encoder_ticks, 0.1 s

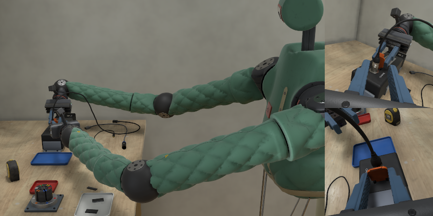R joints 58 41 -26 48 103 -100 96, 954 -536 106, 8 85 -52, 100 -10 0, 31. L joints 72 2 -84 69 -23 2 -87, 917 -409 147, 39 -92 -4, -92 -39 -1, 32. Torso joints 602. Camera 632 1281 723, -8 -95 -30, -100 9 -1
2712,2513,1754,2593,3223,905,3140,31,2870,2073,1095,2828,1791,2067,1061,32,602

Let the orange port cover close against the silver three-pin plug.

2723,2523,1725,2621,3180,906,3155,24,2872,2078,1094,2833,1792,2069,1064,32,602
